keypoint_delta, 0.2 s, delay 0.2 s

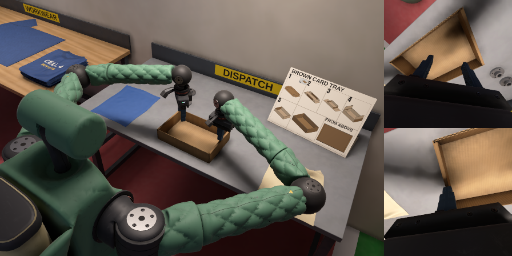R 148 964 1050, 0 100 0, -83 0 55, 0. L -32 904 1146, 0 100 0, -21 0 98, 69. Base. Camera 1054, 1 65 76, 100 -2 0

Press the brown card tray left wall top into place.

R501509500503500497496500502 L500500500 B500500500
